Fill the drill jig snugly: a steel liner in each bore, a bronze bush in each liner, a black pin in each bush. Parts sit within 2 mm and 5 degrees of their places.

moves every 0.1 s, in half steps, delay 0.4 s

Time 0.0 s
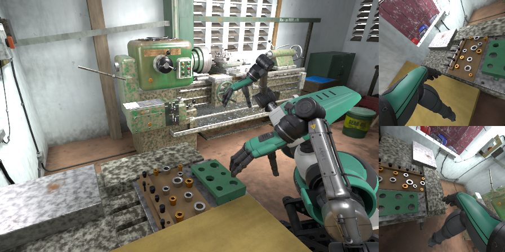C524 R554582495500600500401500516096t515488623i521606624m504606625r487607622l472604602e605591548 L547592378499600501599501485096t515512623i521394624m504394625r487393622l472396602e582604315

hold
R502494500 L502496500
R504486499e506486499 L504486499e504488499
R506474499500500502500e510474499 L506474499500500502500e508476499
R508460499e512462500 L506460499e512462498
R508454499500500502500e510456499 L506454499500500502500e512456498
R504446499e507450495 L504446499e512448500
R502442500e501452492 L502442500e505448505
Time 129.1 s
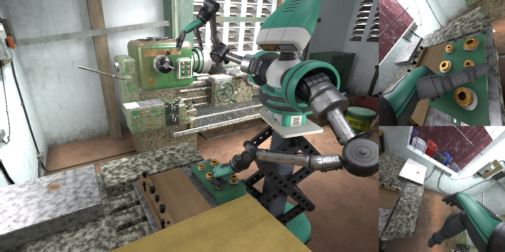C524 R498522542500600501401500489096t515488623i521606624m504606625r487607622l472604602e543534600 L532655436499600501592502462006t619489557i520469597m504467593r491467596l479462555e625586385

L508508499m499491512r499496505
L506488499i501497502m498490512r499495505
L504476501i501499499m497490510r499497502
L506470502501504498500i500501497m498494504r500501498
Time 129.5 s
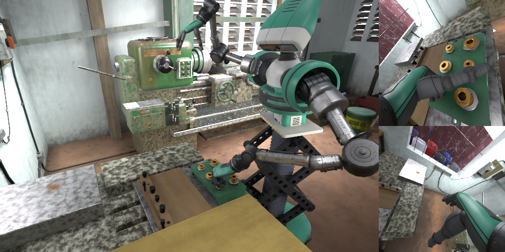C524 R498522542500600500401500489096t515488623i521606624m504606625r487607622l472604602e543534600 L532655436498600500592502461005t619489557i519469598m507468594r491468596l479462555e625586385

L519472508501512498500m499502495r501503496
L534472514500520500500m500507492e502450480
L548478522500526500500i500501499m501507492e500436476
L556484525500530500500e491424474
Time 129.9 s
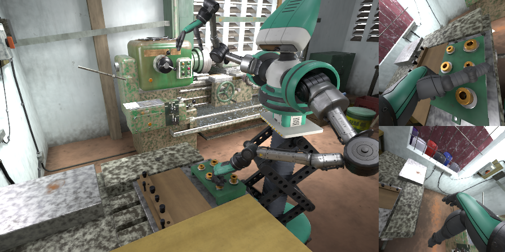C524 R498522542500600501401500489096t515488623i521606624m504606625r487607622l472604602e543534600 L533652436500600500592500462011t619489557i520467600m505458606r490463601l479462555e625584384

L556494525501532498500
L551500524501530498500
L539508518500522500500
L526516511500514500500
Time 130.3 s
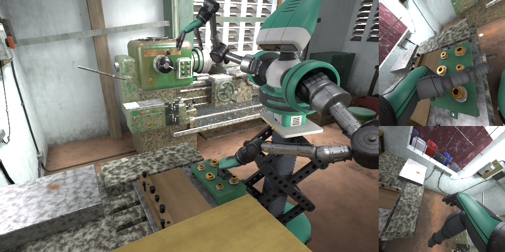C524 R498522542500600501401500489096t515488623i521606624m504606625r487607622l472604602e543534600 L540647440500600500586501449008t619489557i519468598m505464597r491466597l479462555e625574379

L512522504
L504526501
L500528500
L500530500
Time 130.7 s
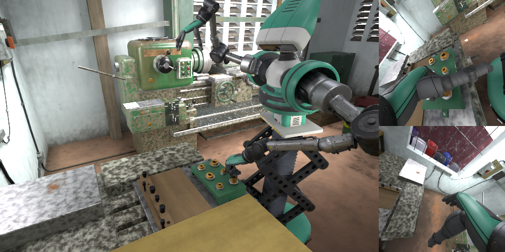C524 R498522542500600501401500489096t515488623i521606624m504606625r487607622l472604602e543534600 L549648444500600500575500434007t619489557i519468597m506465596r491466597l479462555e621561376

L503534500m499500501r499500501
L503536500i500499502m499500503r499499502
L503530500i500498503m499500504r499499503
L505522496i501497504m500498505r499497505
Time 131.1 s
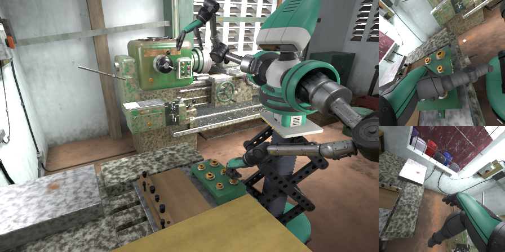C524 R498522542500600501401500489096t515488623i521606624m504606625r487607622l472604602e543534600 L549652444499600500574501433006t619489557i519469597m506466595r491467596l479462555e624567377

Li501494507m501496507r500494508
L506522495501500496500i501493508m501494508r500492509
Li500491509m500492509r499490510
Li500490509m499490509r498489510
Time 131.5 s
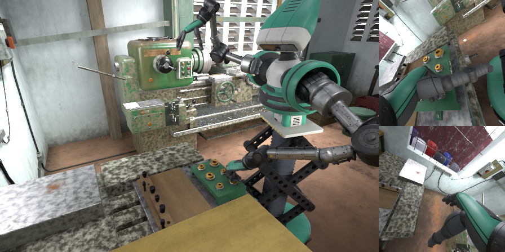C524 R499522542500600500401500489096t515488623i521606624m504606625r487607622l472604602e543534600 L549655445498600500574502433005t619489557i519470596m505468594r490469594l479462555e626573379

L503518495r499489509
L503500495i502493506m499492506
L499478494i502498502m500494505r499494506
L487458491i500506495m500499501r500499501
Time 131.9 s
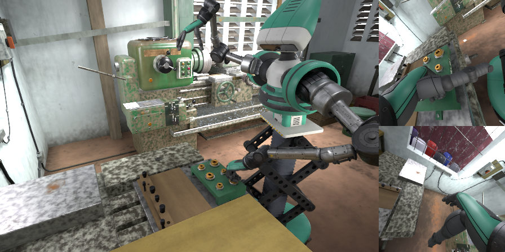C524 R499522542500600501401500489096t515488623i521606624m504606625r487607622l472604602e543534600 L549655445498600500574502432007t619489557i519468598m506466596r489467597l479462555e626572379

L478446489i500508493m500505496r501506494
L486460492m500506495r501507493
L495482497i500502498m500504496
Lm500502498
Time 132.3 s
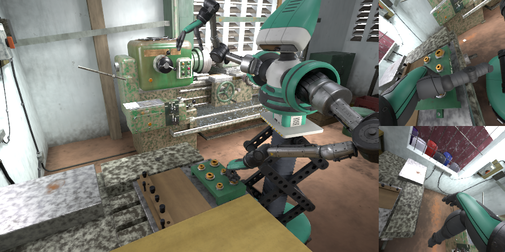C524 R498522542500600501401500489096t515488623i521606624m504606625r487607622l472604602e543534600 L549653444499600500574501433014t619489557i520462604m505459602r489459605l479462555e625568377

hold
L500500500
hold
Lt499502503i500497504m500498504r500501497l500500501
